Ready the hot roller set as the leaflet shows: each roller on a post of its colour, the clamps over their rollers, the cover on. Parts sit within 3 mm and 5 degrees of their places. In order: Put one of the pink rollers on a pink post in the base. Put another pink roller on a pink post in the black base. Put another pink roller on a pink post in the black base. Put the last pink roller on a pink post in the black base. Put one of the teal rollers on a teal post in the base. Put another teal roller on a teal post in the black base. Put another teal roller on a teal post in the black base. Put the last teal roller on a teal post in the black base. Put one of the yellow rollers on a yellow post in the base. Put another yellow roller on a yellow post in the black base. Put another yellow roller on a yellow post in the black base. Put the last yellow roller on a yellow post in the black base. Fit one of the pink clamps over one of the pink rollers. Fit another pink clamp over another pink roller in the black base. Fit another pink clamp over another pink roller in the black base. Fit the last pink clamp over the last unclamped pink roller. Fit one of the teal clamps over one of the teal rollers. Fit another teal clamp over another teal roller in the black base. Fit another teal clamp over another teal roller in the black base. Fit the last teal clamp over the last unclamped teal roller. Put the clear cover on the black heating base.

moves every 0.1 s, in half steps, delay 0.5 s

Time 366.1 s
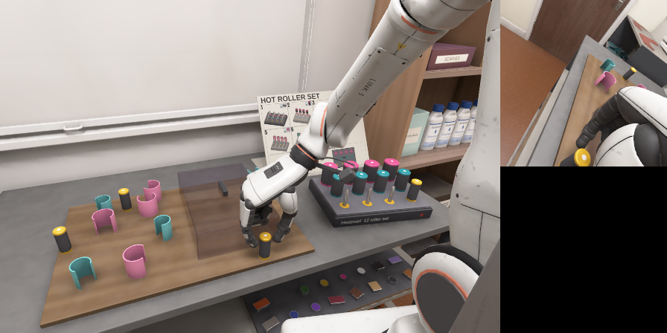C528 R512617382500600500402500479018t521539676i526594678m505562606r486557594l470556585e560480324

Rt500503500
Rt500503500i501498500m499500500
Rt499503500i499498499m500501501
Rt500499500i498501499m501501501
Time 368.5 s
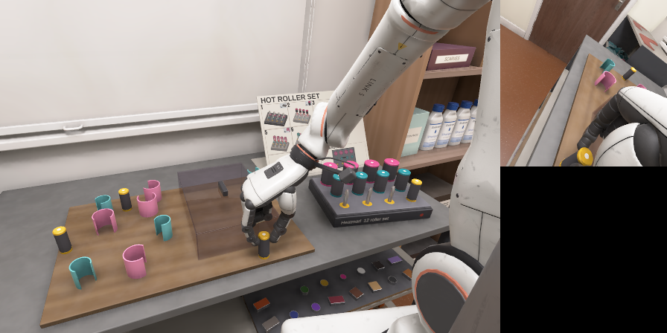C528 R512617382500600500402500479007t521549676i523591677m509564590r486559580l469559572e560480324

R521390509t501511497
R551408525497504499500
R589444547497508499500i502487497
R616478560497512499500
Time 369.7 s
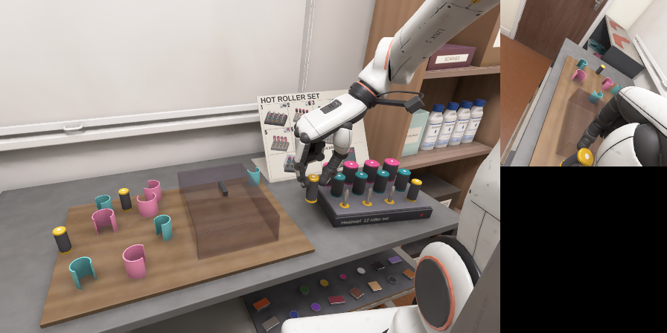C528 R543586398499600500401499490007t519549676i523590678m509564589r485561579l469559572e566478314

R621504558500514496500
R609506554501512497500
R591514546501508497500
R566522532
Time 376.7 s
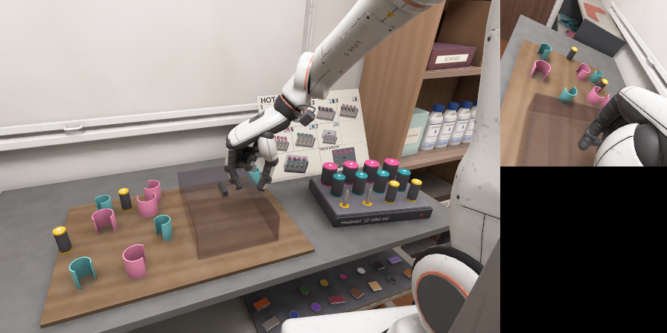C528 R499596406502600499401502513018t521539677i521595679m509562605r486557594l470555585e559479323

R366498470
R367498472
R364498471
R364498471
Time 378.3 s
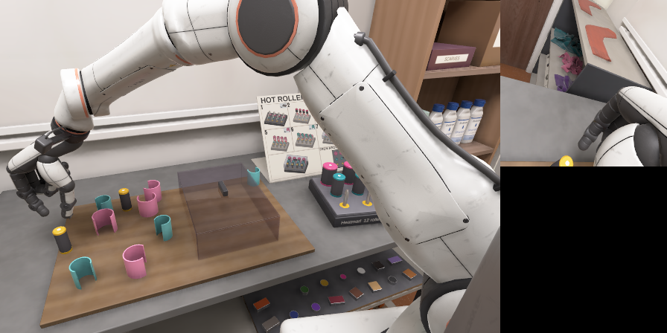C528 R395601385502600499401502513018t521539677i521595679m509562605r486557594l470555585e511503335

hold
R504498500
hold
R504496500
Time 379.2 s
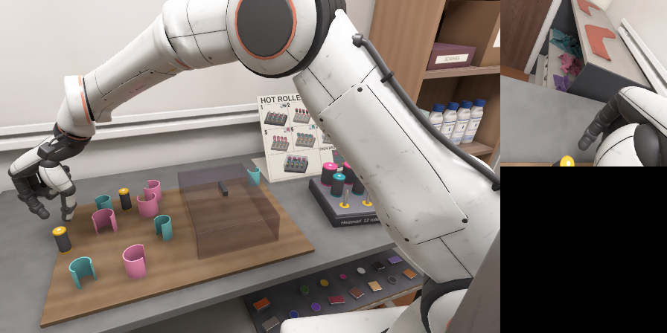C528 R394603385500600500401500513018t521539677i521595679m509562605r486557594l470555585e511503336

R495546498
R499548498
R502540499
R502526499
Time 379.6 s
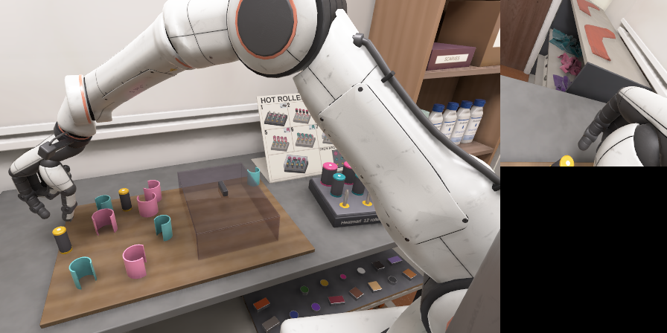C528 R395603385500600500401500513018t521539677i521595679m509562605r486557594l470555585e511503336

R504510499
hold
hold
Rt500503500i500495500
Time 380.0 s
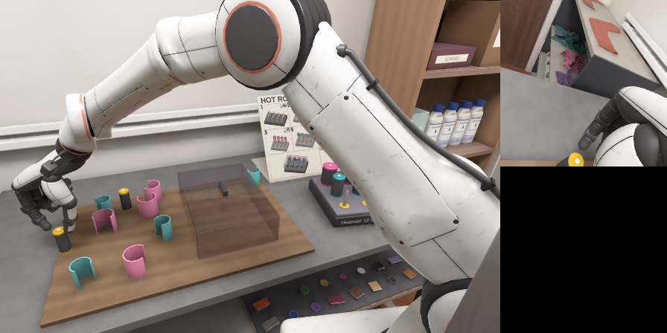C528 R393613385500600499401501513018t521539677i521595679m509562605r486557594l470555585e508507337

Rt500506500i500493500
Ri501493500
Rt500505500i501493500
Rt500503499i501495498
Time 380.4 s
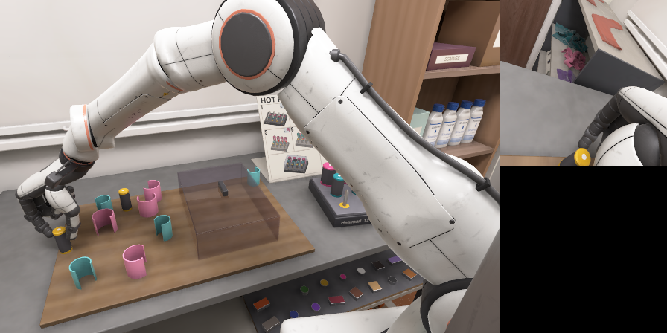C528 R393616385500600500401500513018t521539677i521595679m509562605r486557594l470555585e507508338

Rt501508497i501490496m500500497r500501497l500501498
Rt501514496i502485495m500499495r500500496l501501496
Rt501516496r500500496
Rm500500495r500500496l501501496
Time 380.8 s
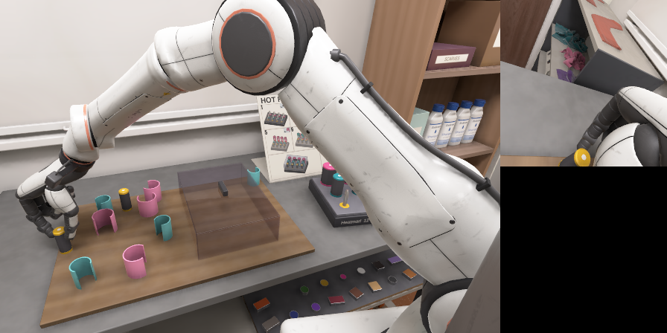C528 R393616385500600500401500513011t521543677i522589679m509562605r486557594l470555585e507508338

Ri502486496m500500495r500500496l501501496
Rr500501496
Rm500500496r500501496l500501497
Rm500500496r500501496l500501497
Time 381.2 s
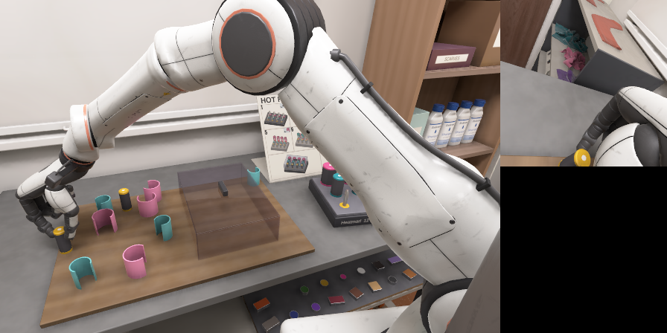C528 R393616385500600500401500513009t521544676i522586678m509562602r486557591l470556582e507508338

hold
Rm500500496r499501497l500501497
R501498497
Rm499501497r499502498l500501498
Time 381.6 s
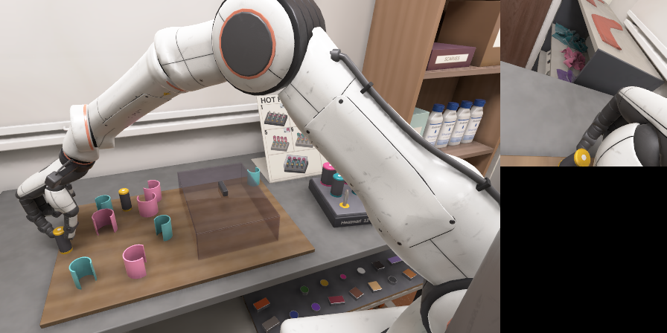C528 R393616385500600500401500513008t522545677i522587678m510562596r486558586l470557577e507508338

hold
hold
R501476497m500501499r500502499
R501454497
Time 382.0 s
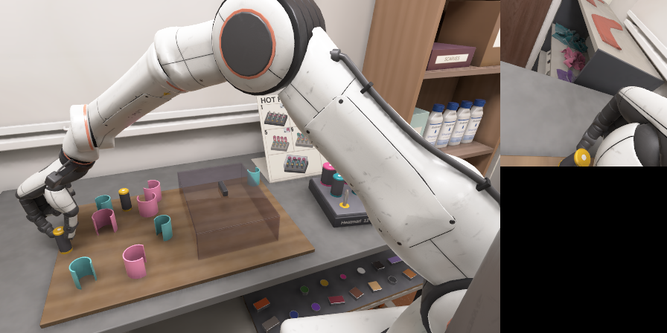C528 R393616385500600500401500513009t522545677i522587678m510562591r486558581l469559573e507508338

R502424499
R506406500
R527388504
R557394510
R593428520
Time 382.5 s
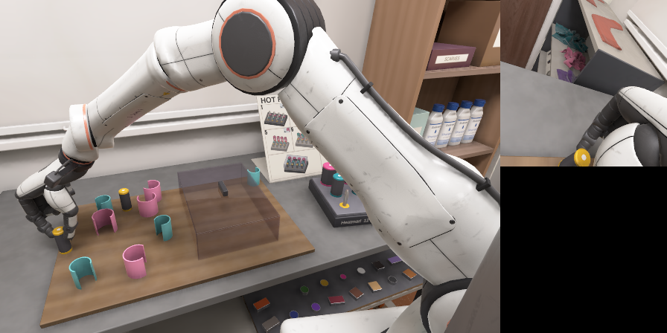C528 R393615385500600499401500513009t522545677i522587678m509563589r485560580l469559572e507508338

R622466528
R634490532
R636496531
R637500528
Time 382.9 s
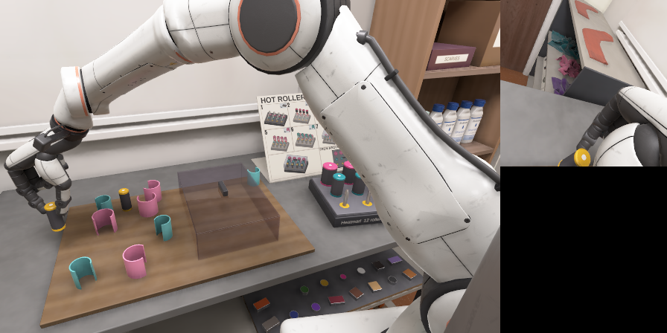C528 R395596385500600500401500513009t522545677i522587678m509564589r486561580l469559572e513501335

R637500528
R640500529
R638500530
R638500530
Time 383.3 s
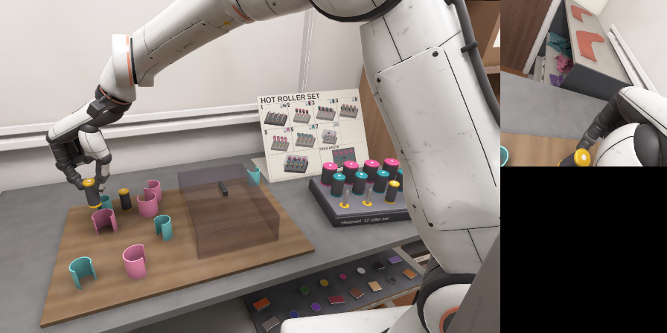C528 R419586391499600501401498513009t522545677i522587678m509564589r486561580l469559572e530489331

R640500529
R637500528
R640500529
R637500528
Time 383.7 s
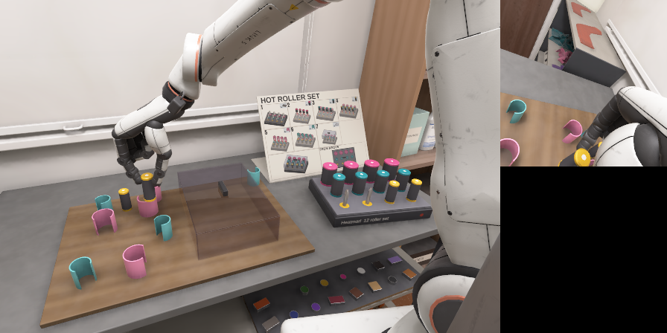C528 R448586397498600500401498513009t522545677i522587678m509564589r486561580l469559572e545482326

R636500529
R636500529
R641502531
R640502529
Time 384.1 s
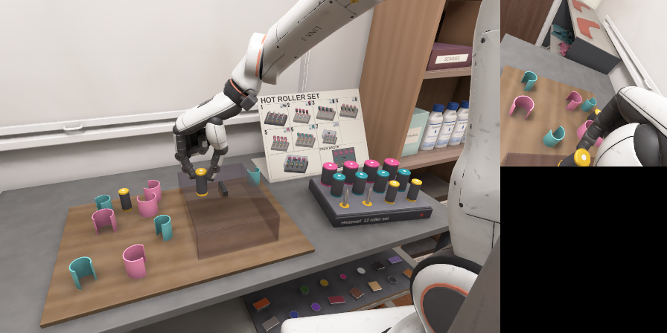C528 R478586403498600500401498513009t522545677i522587678m509564589r486561580l469559572e556479321

R638502530
R636502531
R638502530
R640502529
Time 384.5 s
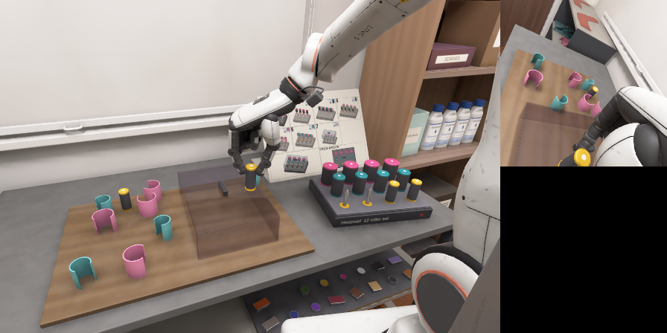C528 R507586409498600500401498513009t522545677i522587678m509564589r486561580l469559572e562478319

R637502528
R636502529
R630504527
R616510524
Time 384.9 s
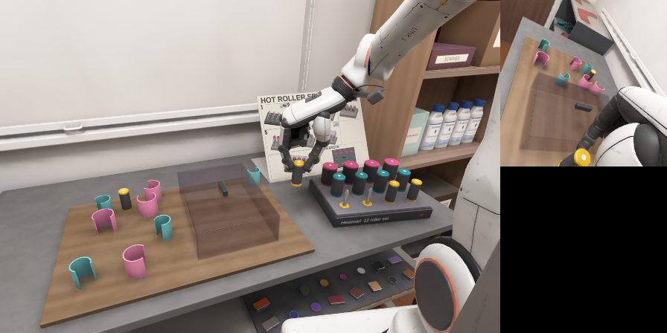C528 R537586415498600500401498513009t522545677i522587678m509564589r486561580l469559572e566479323

R595518519
R560526511
R527528504
R509518501
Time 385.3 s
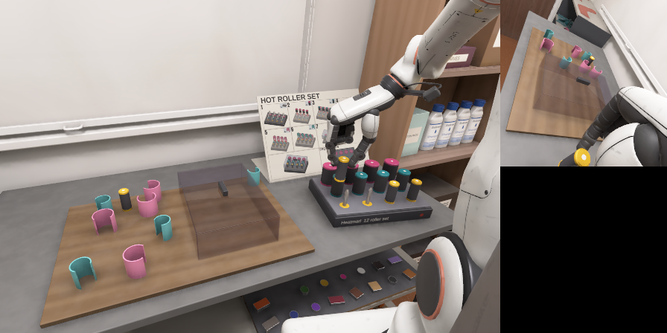C528 R566586422498600500401498513009t522545677i522587678m509564589r486561580l469559572e574482332

hold
hold
R499498498502500499500
hold
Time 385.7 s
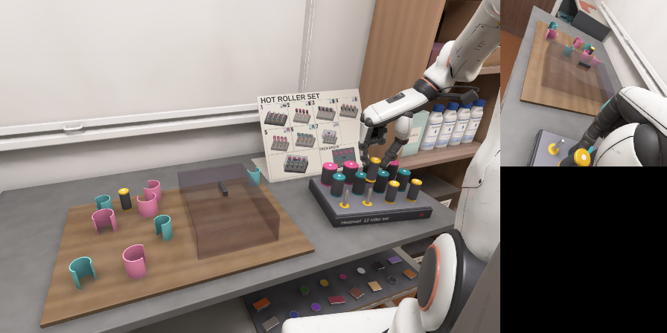C528 R587589426499600499401499513009t522545677i522587678m509564589r486561580l469559572e582487340

R499500498
R499510498
R498522501
R498524501
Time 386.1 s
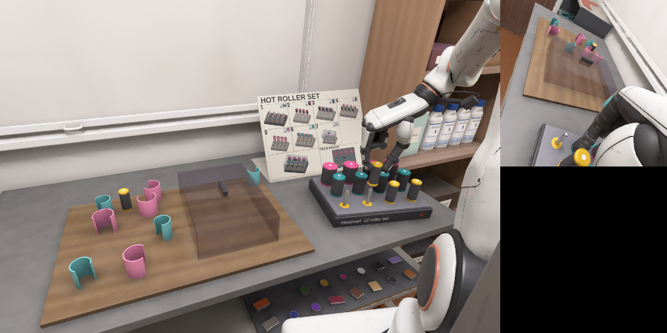C528 R588592426500600499401500513009t522545677i522587678m509564589r486561580l469559572e582488341

R499522498
R499524496
R499532498
R499538498
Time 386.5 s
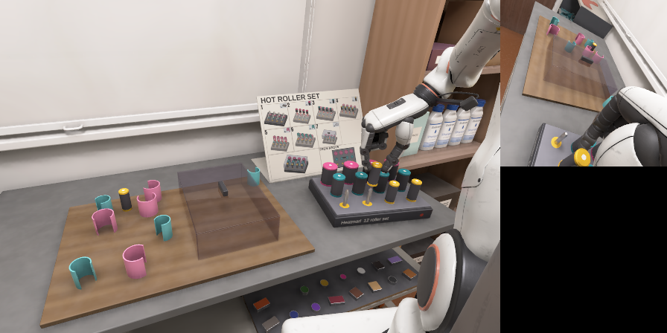C528 R588593426500600500401500513009t522545677i522587678m509564589r486561580l469559572e583488342

R499540498
R499534498
R499526498
R499514498
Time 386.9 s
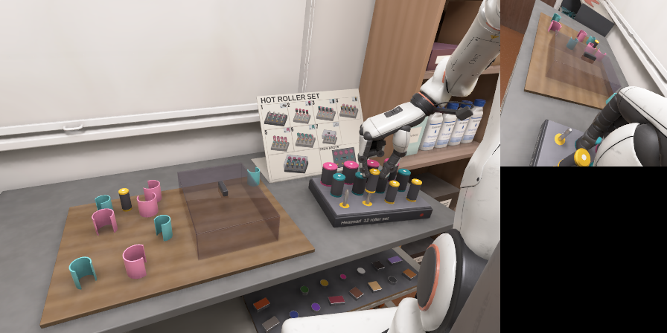C528 R587599427500600500401500513009t522545677i522587678m509564589r486561580l469559572e583489344

R499502498
hold
hold
R499498498
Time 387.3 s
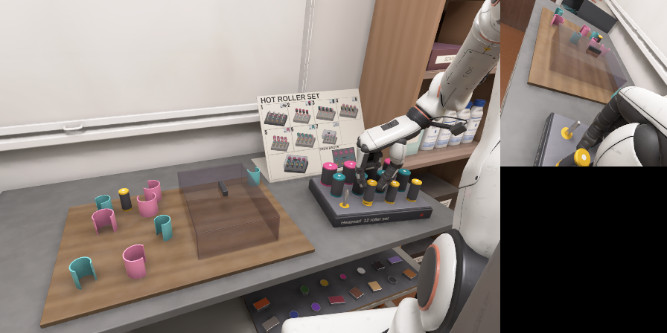C528 R587607427500600499401500513009t522545677i522587678m509564589r486561580l469559572e585491347

hold
hold
hold
hold
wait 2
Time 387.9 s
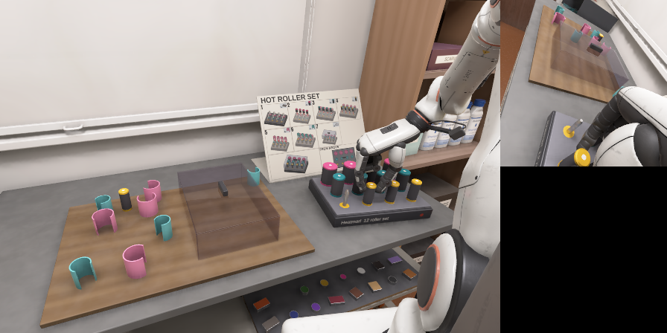C528 R587609427500600500401500513010t522544677i522587678m509564589r486561580l469559572e585491347

hold
Rt501510497i502490497
Rt500503499i500497499
Rt500499500i500501500r501500500l499500500
Rt500499500i500501500
Rt500498500i500502500
Rt500498500i499502500
Rt500497500i499504500r499500500l501500500
Rt500498500m500500503r499499502l501500502
Rm500498507l502497507
Rt500501500m500496508r500497508l501498504
R499494498m500500507r500498505l501498507
R499480498m500500505r500496506l501499506
R496462500t500498500i500500499m500500504r500498505l501499506
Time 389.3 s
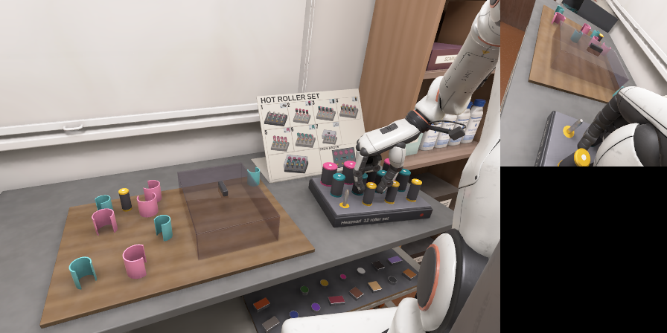C528 R587609427500600500401500513016t522540677i521592678m509564589r486561580l468559572e585491347

R476444499m500500503
R447438497500502500500m499500503r500500503
R411456496500504500500m499500503r500501502
R383480498500506500500m500500503r500501502
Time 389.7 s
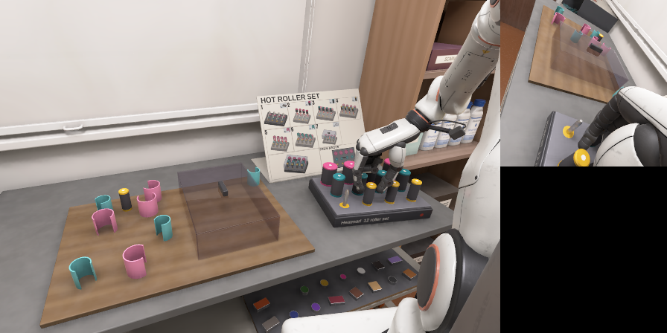C528 R587608427500600500401500513016t522540677i521594679m509561598r486558587l469556580e585491347

R368494497498510501500m500501503
R370498497500512500500
R368498497501512502500
R368498497501514504500
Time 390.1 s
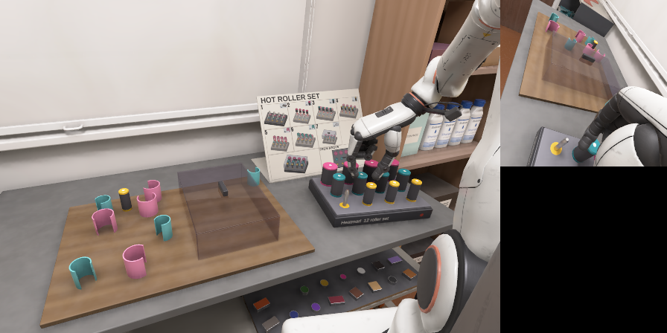C528 R579597427500600500401500514018t521538677i521594678m509561602r486556592l470555584e581488342

R370498497503514503500
R370498497503512503500
R370498497503512503500
R371498499503514503500
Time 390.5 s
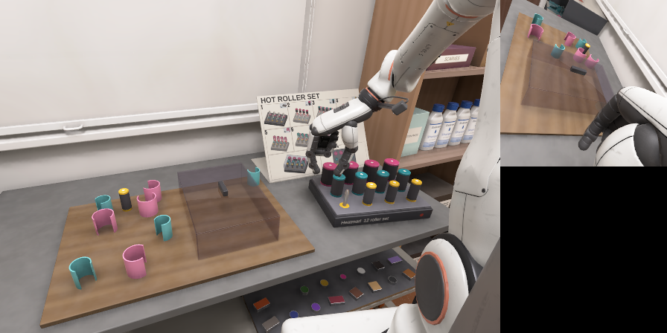C528 R551596427502600499402502522018t521538677i521594678m509561605r486557593l470556584e571484336

R368498497503514503500
R370498497503514503500
R372498496503514503500
R371498499503512503500i501500500m499500501
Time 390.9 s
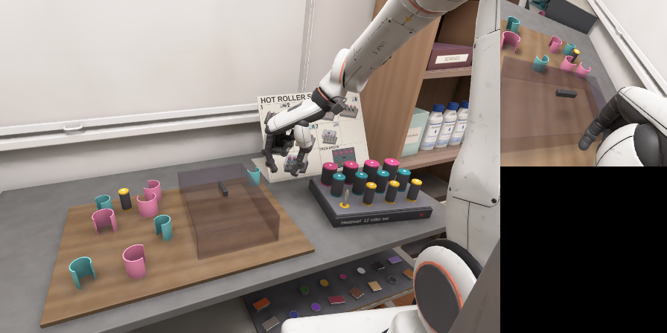C528 R523596427502600498405502531018t521538677i521594678m509562605r486557593l470556584e563482333

R369498499503512503500
R368498497503514503500
R368498497502514506500
R371498499504512505500
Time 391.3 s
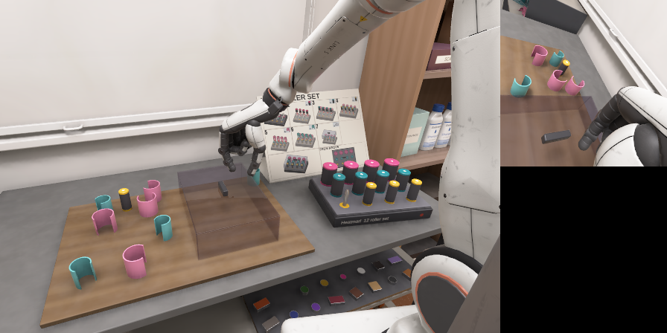C528 R494596427502600499409502541018t521538677i521594678m509562605r486557593l470556584e556483333

R371498499503512503500
R368498497503512503500
R374500497503512503500
R381504497501510504500
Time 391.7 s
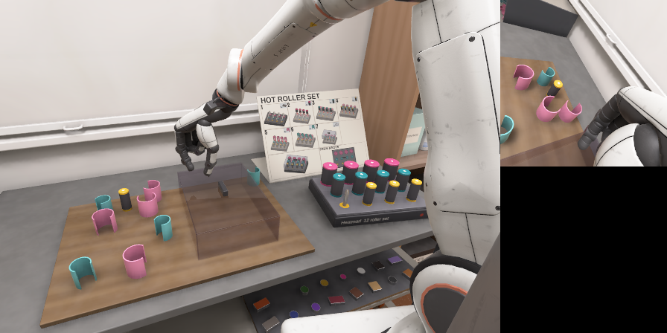C528 R465596427502600499413502550018t521538677i523594678m508561606r486557593l470556584e546486336

R396514497
R423524500503502503500
R457530500503502503500
R485528499
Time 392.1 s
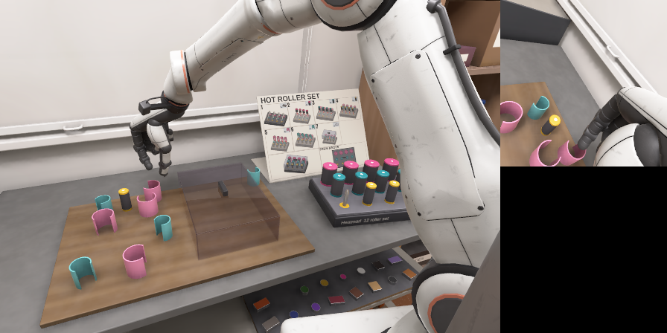C528 R437596427502600499418502557018t521538677i523594678m508561606r486557593l470556584e532493341

R500516500
hold
hold
hold
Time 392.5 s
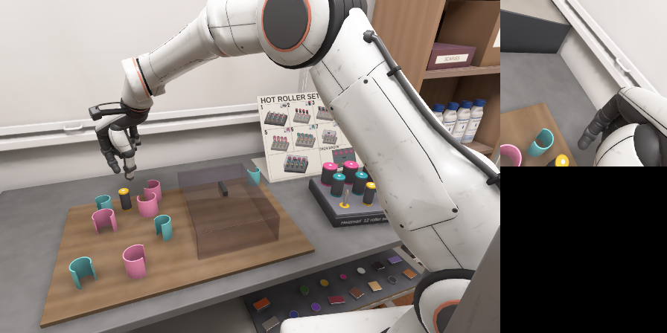C528 R416599427501600499420502561018t521538677i523594678m508562606r486557593l470556584e519503345

hold
R501516502
R499536503m499500500
R501550502
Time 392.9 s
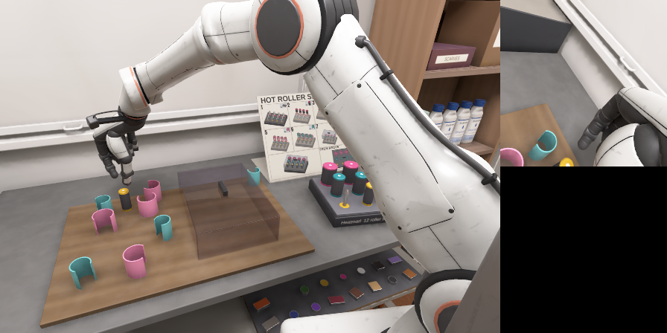C528 R415603427500600499421501561018t521538677i523594678m508561606r486557593l470556584e517505346

R502548499
R504538499
R503524497m499500500
R503512497i501500500
Rm499500500
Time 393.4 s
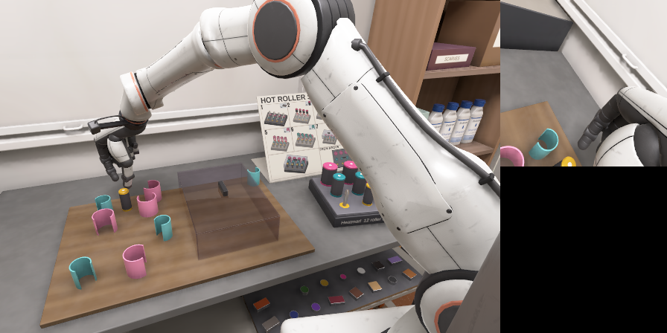C528 R414607428500600500421501561018t521538677i523594678m508561606r486557593l470556584e516507347

Rm499500500
Rt500503500
Rt500505500i500498500
Rt500505500
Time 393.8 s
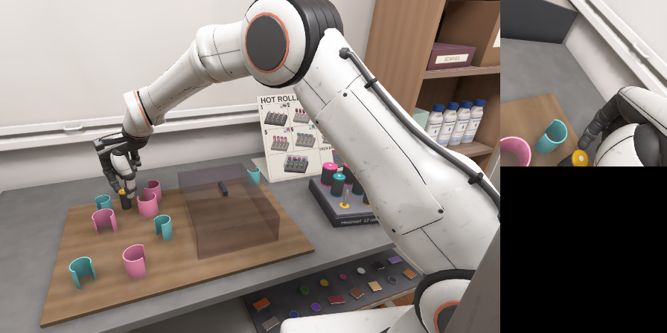C528 R414616428500600499421501561018t521538677i523594678m507561606r486557593l470556584e514509349

Rt500504500
Rt500504500i500498500
Rt499504500m499501500
Rt500504500i501498500
Rt500499500i500497500
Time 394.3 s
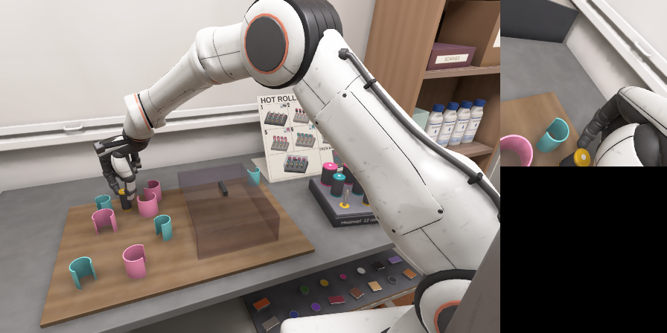C528 R414617428500600500421500561015t522541677i524594678m506561606r486557593l470556584e514510349

Rt501502499i499499499m501500500
Rt501507498i499495498m501500497r500501497l500500498
Ri499496498m502500495r500500496l501500496
Ri499496499r500500496l501501496
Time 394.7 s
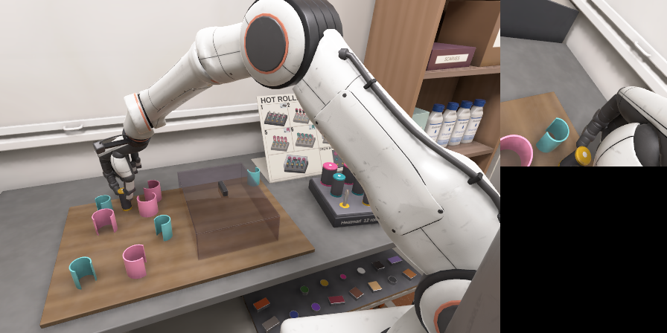C528 R415617428500600500421500561010t521546677i525592678m506561605r486557593l470556584e514510349

Rm501500496r500500496l501501496
Ri499495499m501500496r500500496l501501497
Rm501500496r500501496l500501497
R502494499t500506498i500494498m500500496r499501496l500501497
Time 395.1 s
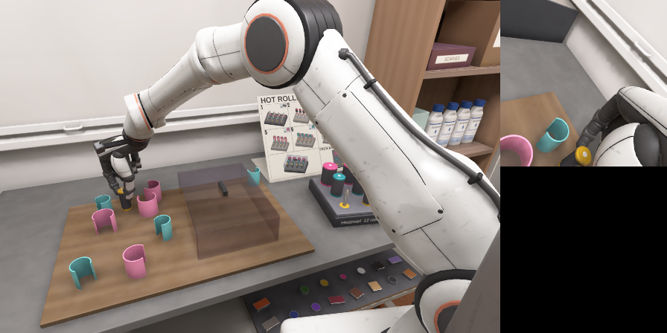C528 R414617428500600500421500561008t522547676i525592678m507562604r486557593l470556584e514510349

R502476499m500500496r499501496l500501497
R502454499i500493498m500500496r499501496l500501497
R502424499t500507498m501500496l500501497
R506402498t500508498m500501497r500502498l500501498
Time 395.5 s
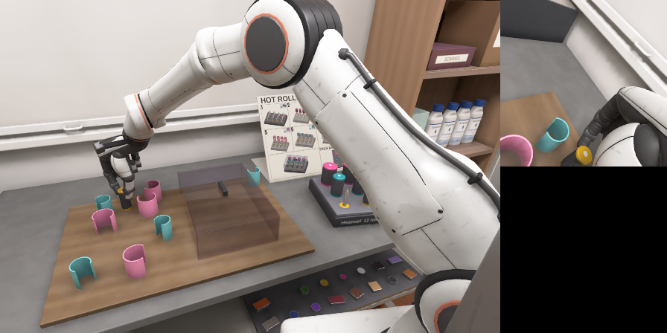C528 R415617428500600500421500561007t522548676i523592678m508562598r486557587l470557578e514510349

R530388499t500509498i501492499m500502498r500502498
R561396498t500510497i501490498m500502498
R600428498t500511497i501488497m500501499r500502499
R629466495t501512496i502487496
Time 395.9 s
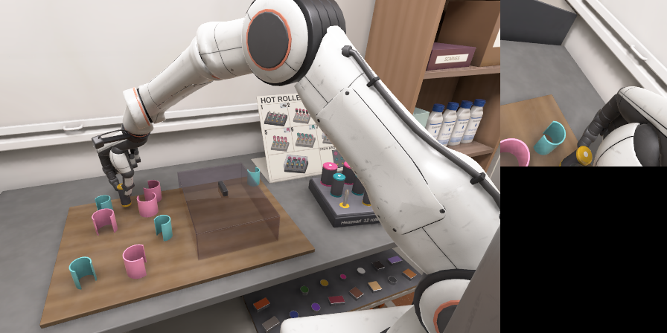C528 R414612428500600500421500561007t521548676i523592677m509562593r486558582l469558574e515508348

R640490497i502486496
R642496496
R642500496
R642500496
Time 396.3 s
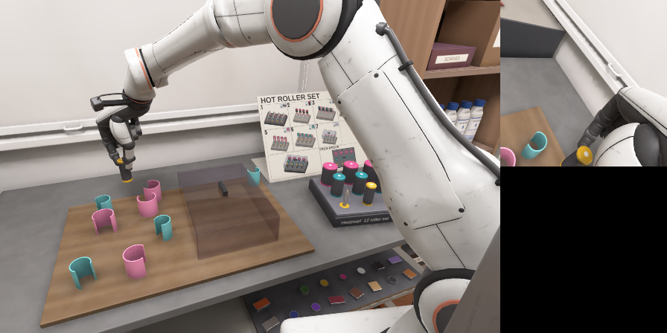C528 R421591428500600500421499561007t521549676i522592678m509564589r486560580l469559572e523499343

R644500496
R642500496
R642500496
R646500495t500513497i502487497
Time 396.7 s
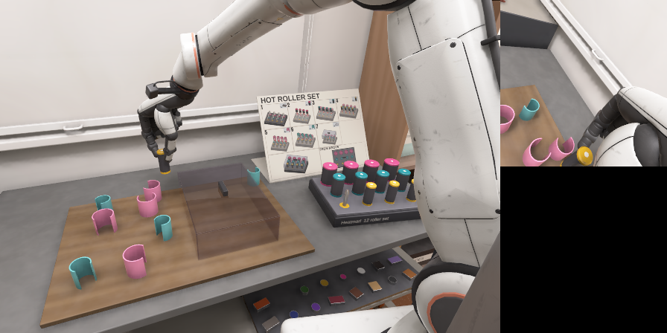C528 R450586427499600501421499561007t520549676i522591677m509564589r486562579l469559572e540487335

R642500496
R642500496
R642500496
R642500496
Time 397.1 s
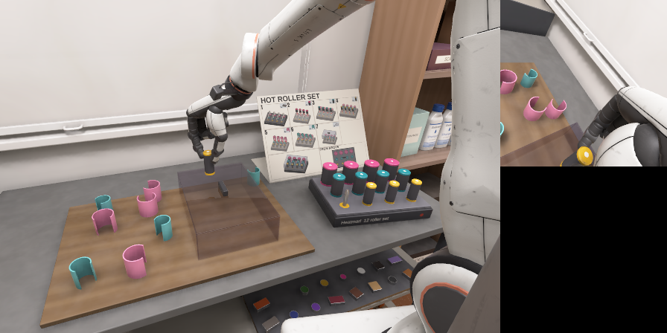C528 R480586426499600501421498561007t520549676i522591677m509564589r486562579l469559572e553481326

R642502496
R644502496
R644502496
R639502498
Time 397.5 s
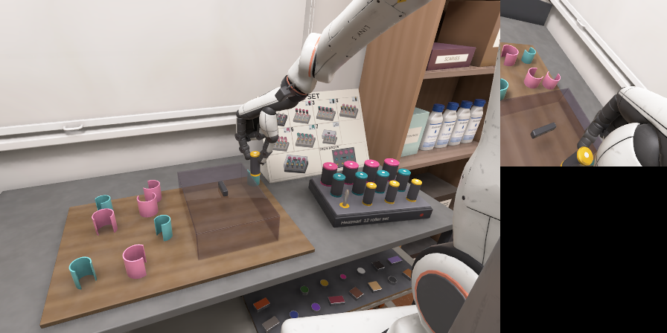C528 R510586425498600501421498561007t519549676i522591677m509564589r486562579l469559572e562478318

R619510497
R597518497
R561526498499500496500
R532530498
